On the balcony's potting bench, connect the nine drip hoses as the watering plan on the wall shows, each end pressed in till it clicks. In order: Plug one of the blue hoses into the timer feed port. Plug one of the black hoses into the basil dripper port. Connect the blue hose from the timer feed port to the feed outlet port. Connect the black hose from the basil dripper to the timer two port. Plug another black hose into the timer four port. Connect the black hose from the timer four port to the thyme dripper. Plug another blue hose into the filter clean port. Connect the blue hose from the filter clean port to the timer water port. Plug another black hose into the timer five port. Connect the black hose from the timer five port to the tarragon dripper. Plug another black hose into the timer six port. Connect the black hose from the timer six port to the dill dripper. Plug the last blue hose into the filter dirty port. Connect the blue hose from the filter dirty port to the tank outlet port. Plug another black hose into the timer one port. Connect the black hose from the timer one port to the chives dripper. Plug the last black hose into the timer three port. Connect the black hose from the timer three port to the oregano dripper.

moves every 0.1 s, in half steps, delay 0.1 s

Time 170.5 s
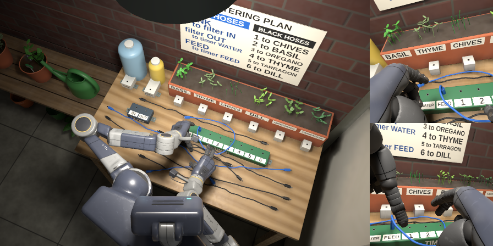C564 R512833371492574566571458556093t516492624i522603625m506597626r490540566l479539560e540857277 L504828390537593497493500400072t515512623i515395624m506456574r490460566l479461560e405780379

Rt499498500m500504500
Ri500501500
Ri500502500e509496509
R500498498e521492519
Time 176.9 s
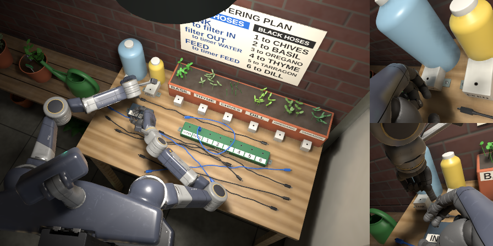C564 R440838421424553538540491591027t515526624i523567625m506568625r490540566l479539559e523832326 L438849459501600500532500405013t517473606i517434607m506457574r490460565l478461559e373785399

R536536514497500510500 L514586512500502502500
R525530510497500506500 L503574505
R517522507499500504500 L498556500e514526490
R506512501 L496530499
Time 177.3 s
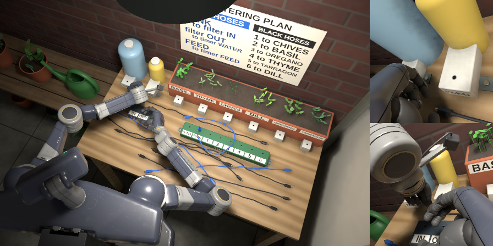C564 R447845424421549537540496591028t515525624i523568625m506568625r490540566l478539560e527828321 L441866461499600499531500405013t517472606i517433607m506457574r490460566l478460560e383795396

hold
hold
R498498498
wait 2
R496498499 L496498499
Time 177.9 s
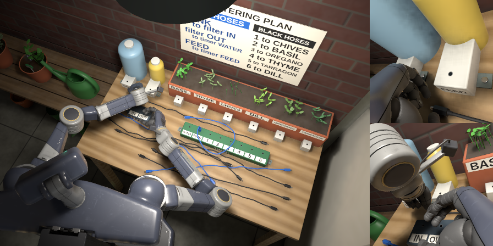C564 R448846424420548537540496591028t515525624i523568625m506568625r490540566l478539560e527828320 L441868461500600500531500405013t517472606i517433607m506457575r490460566l478460560e383797396

R494498499 L494496499
hold
L496498497
hold
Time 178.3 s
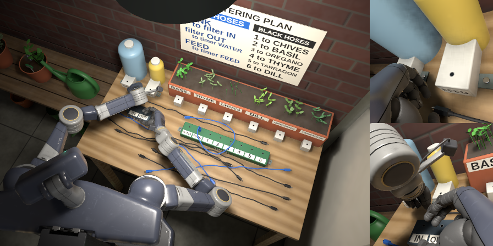C564 R448846424421548537540496591028t515525624i523568625m506568625r490540566l478539560e527828320 L440868461500600500531500405013t517472606i517433607m506457575r490460566l478460560e383797396

hold
L496512497
L496524497
L496526497
L496522497
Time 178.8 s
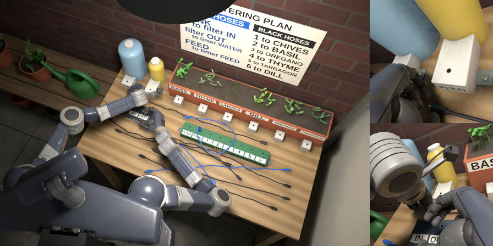C564 R448846424421548537540496591028t515525624i523568625m506568625r490540566l478539560e527828320 L440872461500600500531500405013t517472606i517433607m506457575r490460566l478460560e383798395

L498520498
L498518498
L498510498
L496502497
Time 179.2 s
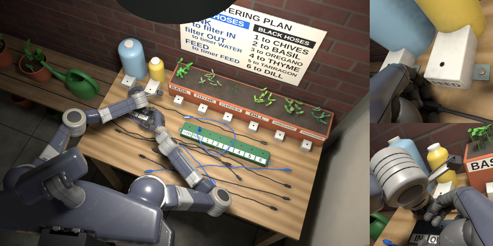C564 R448846424421548537540496591028t515525624i523568625m506568625r490540566l478539560e527828320 L440876461500600500531500405013t517473606i518434607m506457575r490460566l478460560e385801394

hold
Li500500501
hold
Lt501497500i500502501
